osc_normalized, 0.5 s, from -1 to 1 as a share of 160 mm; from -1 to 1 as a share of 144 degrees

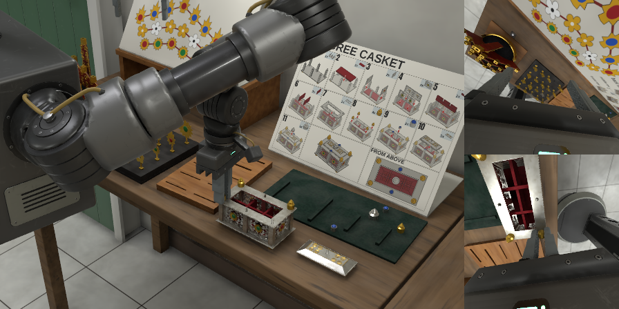R 398 -181 74, 0 0 -100, -95 -32 0, 12. L 535 318 287, 0 0 -100, 64 -77 0, 110. Base. Camera -223 -975 788, 54 66 -52, 78 -63 1

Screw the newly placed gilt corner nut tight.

[-0.002, -0.002, 0.000, 0.000, 0.000, -0.438, 1.00, 0.000, 0.000, 0.000, 0.000, 0.000, 0.000, -1.00, 0.000, 0.000, 0.000]
